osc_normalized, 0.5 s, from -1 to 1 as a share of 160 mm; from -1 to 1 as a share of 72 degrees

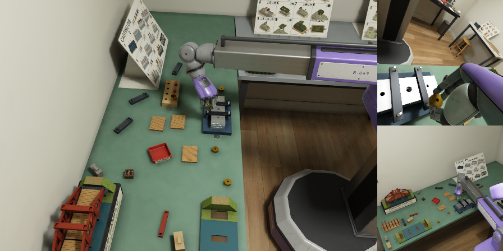R 726 -82 103, 0 0 -100, -69 72 0, 18, tips 15 31 122, 24 64 123, 6 63 123, -8 29 65, -17 31 57. Base. Camera 758 807 975, 3 -66 -75, -100 -7 2

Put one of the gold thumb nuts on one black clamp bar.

[-0.004, 0.000, -0.016, 0.001, -0.003, 0.009, 0.93, -0.005, -0.025, 0.011, 0.004, 0.008, 0.001, 0.001, 0.006, 0.001, 0.000, 0.000, 0.000, 0.000, 0.000, 0.000, 0.000, 0.000, 0.000]
